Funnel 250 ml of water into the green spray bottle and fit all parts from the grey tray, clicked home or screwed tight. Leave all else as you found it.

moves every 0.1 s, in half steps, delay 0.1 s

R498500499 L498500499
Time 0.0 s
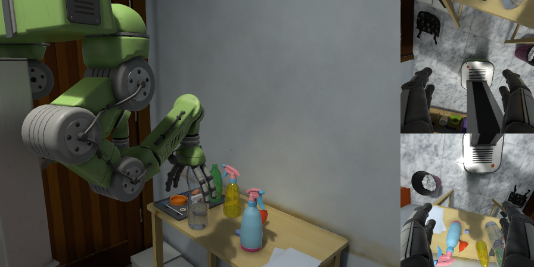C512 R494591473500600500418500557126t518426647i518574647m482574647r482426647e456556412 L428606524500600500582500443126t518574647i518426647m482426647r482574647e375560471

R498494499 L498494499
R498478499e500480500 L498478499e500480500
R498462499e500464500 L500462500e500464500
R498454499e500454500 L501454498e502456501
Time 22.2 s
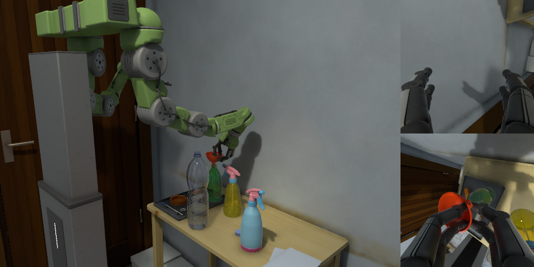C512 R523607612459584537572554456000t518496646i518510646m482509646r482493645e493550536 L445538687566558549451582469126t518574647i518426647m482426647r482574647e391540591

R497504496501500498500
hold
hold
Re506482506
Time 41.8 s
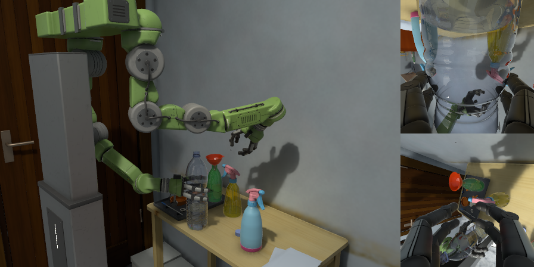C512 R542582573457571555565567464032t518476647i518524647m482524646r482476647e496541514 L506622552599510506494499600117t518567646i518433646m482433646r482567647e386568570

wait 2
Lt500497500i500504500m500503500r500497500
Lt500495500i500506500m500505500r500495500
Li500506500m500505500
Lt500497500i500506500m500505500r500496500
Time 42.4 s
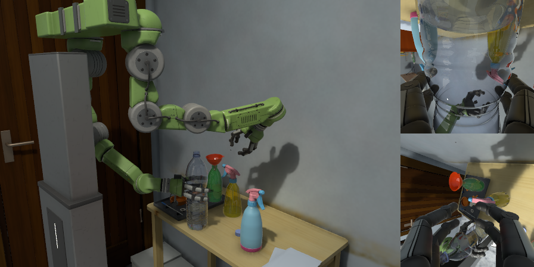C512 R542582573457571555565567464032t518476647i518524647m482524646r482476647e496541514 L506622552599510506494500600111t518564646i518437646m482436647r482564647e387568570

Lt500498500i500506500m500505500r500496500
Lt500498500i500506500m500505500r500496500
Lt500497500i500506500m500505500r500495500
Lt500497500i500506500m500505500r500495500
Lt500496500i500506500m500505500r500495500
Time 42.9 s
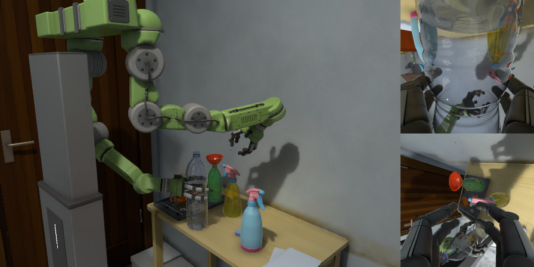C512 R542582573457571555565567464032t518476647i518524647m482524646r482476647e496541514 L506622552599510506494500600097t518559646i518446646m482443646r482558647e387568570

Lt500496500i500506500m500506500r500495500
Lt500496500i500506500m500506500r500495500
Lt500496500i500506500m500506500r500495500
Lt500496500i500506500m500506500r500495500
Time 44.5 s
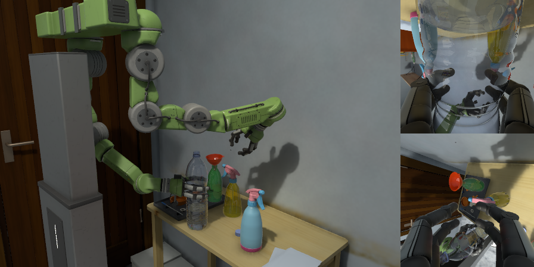C512 R542582573457571555565567464032t518476647i518524647m482524646r482476647e496541514 L506622552599510506494500600054t518539646i518469646m482459646r482543647e387568570

Lt500482496i500524492m500523495r500477496
Lt500483497i500523493m500513498r500488499
Lt500484497i500523493m500506500r500495500
Lt500486498
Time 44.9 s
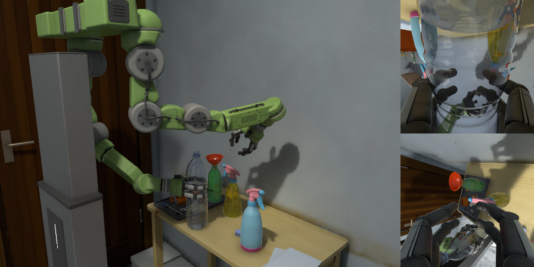C512 R542582573457571555565567464032t518476647i518524647m482524646r482476647e496541514 L506621552599510506494499600045t518534645i518473645m482473644r482528645e387568570

Lt500487498m500507500
hold
L497494501
L497476501
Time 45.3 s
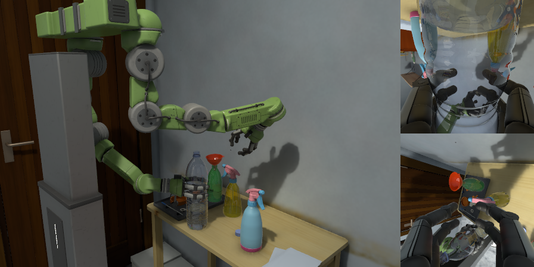C512 R542582573457571555565567464032t518476647i518524647m482524646r482476647e496541514 L506621552599510506494499600045t518535646i518473645m482473644r482528645e387568570

L497454501
L494436510503496504500
L485432526508492507500
L476448546514486512500
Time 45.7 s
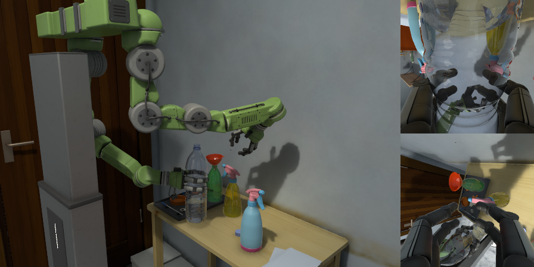C512 R542582573456571555565567464032t518476647i518524647m482524646r482476647e496541514 L505613554599512508492498600045t518535646i518474645m482473644r482528645e383565572

L471470564519482515500
L467482571523478517500
L469484572523478517500t500486497
L469490572522478519500
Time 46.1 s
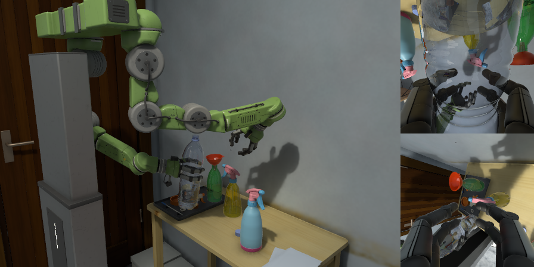C512 R542582573456571555565567464032t518476647i518524647m482524646r482476647e496541514 L499606567595520522481483597045t518535645i518474645m482473644r482528645e377556574

L469492577522476519500
Re500498500 L468492578523476517500e488486498
Re500506500 L467496580524476518500
L468500583523476520500
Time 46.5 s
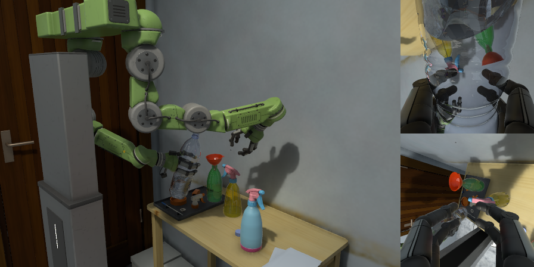C512 R542582573457571555565567464032t518476647i518524647m482524646r482476647e496541514 L493606584588527540469466589044t519534645i518474645m482473644r482528645e373551574

L469502584522476519500
L471506585523476517500
L473506586524476518500i500521494
L473504586523476520500
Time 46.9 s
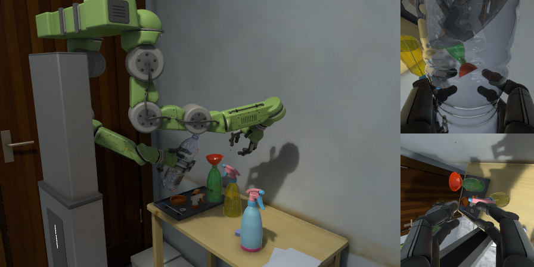C512 R542582573457572555565567464032t518476647i518524647m482524646r482476647e496542514 L487607602576529558461449576044t519534645i518474645m482473644r482528645e373549572

L474506584523476520500
L478506584523476520500
L481504583523476520500
L482504582523476520500
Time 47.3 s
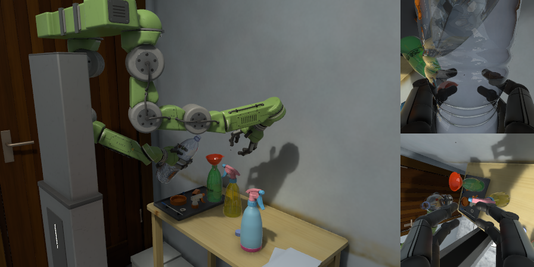C512 R542582573457572555565567464032t518476647i518524647m482524646r482476647e496542514 L482608621562527574457433560044t519534645i518474645m482473644r482528645e377550570

L485504581523476520500
L488502576523478520500
L489500569523480520500
L491496552520484522500
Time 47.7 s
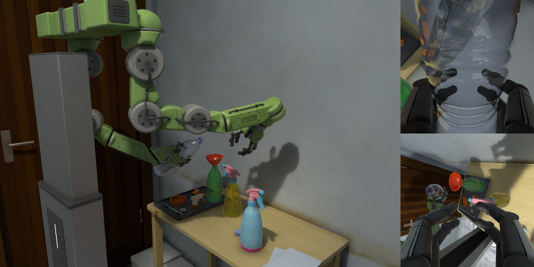C512 R542582573457572555565567464032t518476647i518524647m482524646r482476647e496542514 L479609638546521586458420542044t519534645i518473645m482473644r482528645e385554570

L495490534517490523500
L500484516514494524500
L502480505513496526500
L503478499511498525500
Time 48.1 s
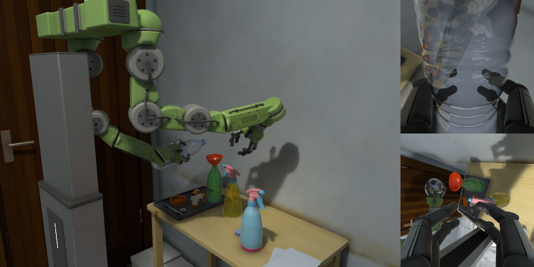C512 R542582573457572555565567464032t518476647i518524647m482524646r482476647e496542514 L478608644538517591468410530044t519534645i518473645m482473644r482528645e391555571

L504480497510500524500
L504482497508500523500
L502482497507500520500
L502484497507500520500
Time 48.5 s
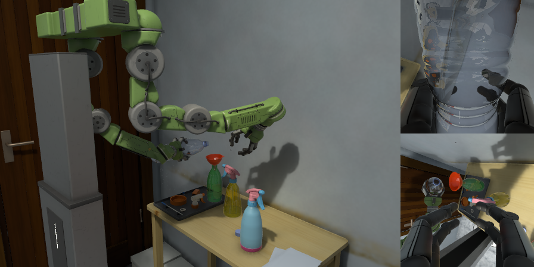C512 R542582573457571555565567464032t518476647i518524647m482524646r482476647e496542514 L479604644535516592481405524044t519534645i518473645m482473644r482528645e393553572

L501486498508500518500
L501488498507500516500
L502488497504500514500
Lt500486497i501522492
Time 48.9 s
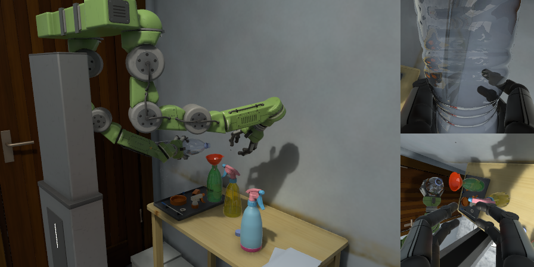C512 R542582573457571555565567464032t518476647i518524647m482524646r482476647e496542514 L480602644534515593491402519044t519534645i518473645m482473644r482528645e394552572

L498494499502500505500
hold
Lt499487498i501521493r501495500
hold
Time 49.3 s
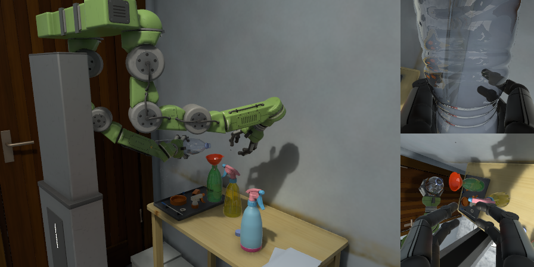C512 R542582573457571555565567464032t518476647i518524647m482524646r482476647e496542514 L480601644533515593494402518044t519533645i518473645m482473644r482528645e394552572

L497496498500500504500
L499494497501500507500
L499494497502500508500
L500492500504500509500
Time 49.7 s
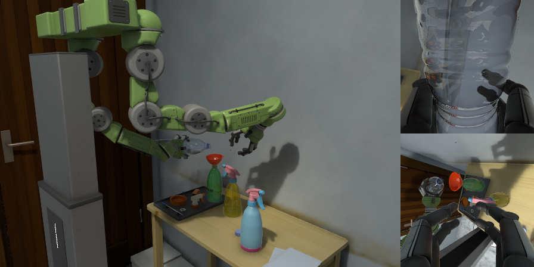C512 R542582573457571555565567464032t518476647i518524647m482524646r482476647e496542514 L480601644533515593495402518044t518533645i518473645m482473645r482528645e394552572

L500494500504500509500
L500492500502502508500t500481496i500527492m500519495r500482495
L499494497501502507500
L499492497502500508500
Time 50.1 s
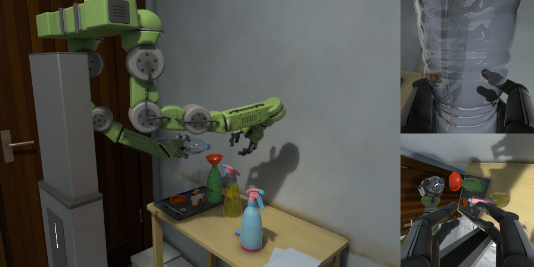C512 R542582573457571555565567464032t518476647i518524647m482524646r482476647e496542514 L481600644533515593500401516043t518533645i518473645m482474644r482526644e395551572

L499492497502500508500
L500492500502500508500t500481496i500528491m500518496r500484496
hold
L498494499502500505500
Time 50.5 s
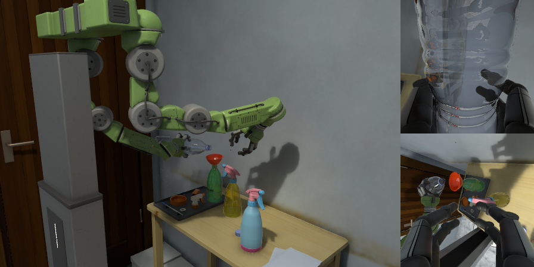C512 R542582573457571555565567464032t518476647i518524647m482524646r482476647e496542514 L481599644532514593504401514042t518532645i518473645m482474644r482525644e395551572

hold
L497496498502500505500
hold
L498496499500500504500
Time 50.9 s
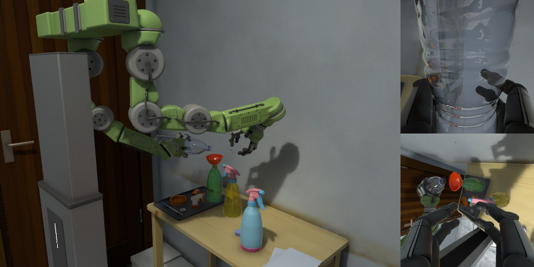C512 R542582573457571555565567464032t518476647i518524647m482524646r482476647e496542514 L481599644532514594506401513042t518532645i518473645m482474644r482525644e395551572

L498496499500500504500
L498494499
L497496498501500503500
hold
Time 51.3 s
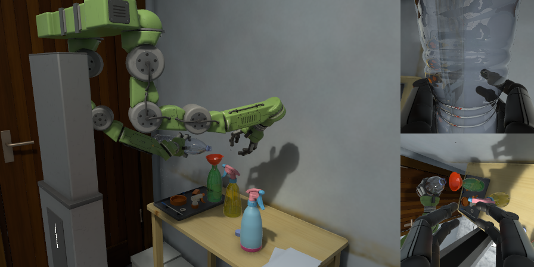C512 R542582573457571555565567464032t518476647i518524647m482524646r482476647e496542514 L481599644532514594508401512042t518532645i518473645m482474644r482525644e396550572

hold
hold
hold
hold
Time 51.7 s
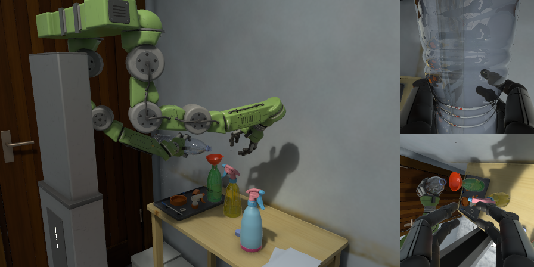C512 R542582573457571555565567464032t518476647i518524647m482524646r482476647e496542514 L481599644532514594508401512042t518532645i518473645m482474644r482525644e396551572

hold
hold
hold
hold
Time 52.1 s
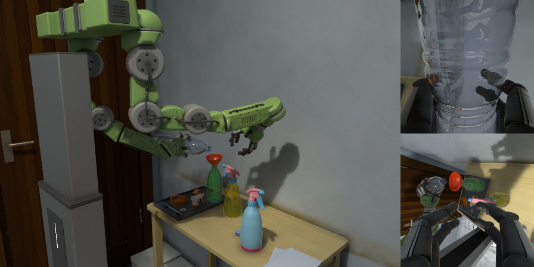C512 R542582573457571555565567464032t518476647i518524647m482524646r482476647e496542514 L481599644532514594508401512042t518532645i518473645m482474644r482525644e396551572

hold
L498496499
L498496499501500503500
L498496499500500504500
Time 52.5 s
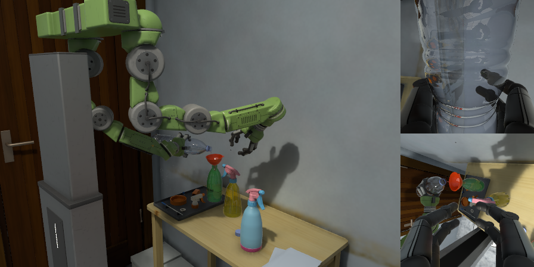C512 R542582573457571555565567464032t518476647i518524647m482524646r482476647e496542514 L481599644532514594508401512042t518532645i518473645m482474644r482525644e396551572

hold
L498496499501500503500
hold
L497496498
